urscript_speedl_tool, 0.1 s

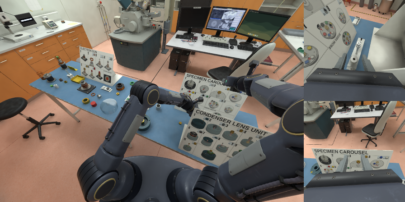R 442 396 472, 22 57 79, 96 0 -27, 40. L 350 632 387, 78 61 -12, -15 0 -99, 48. Base. Camera 726, 0 77 64, 100 0 0

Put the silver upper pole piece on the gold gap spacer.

speedl(in_tool([0.001, -0.003, 0.000, 0.00, 0.00, 0.00]), a=5) # right
rq_move(161) # right
speedl(in_tool([-0.041, -0.002, 0.032, 0.00, 0.00, 0.00]), a=5) # left
rq_move(144) # left
set_base([0.000, 0.000, 0.00])
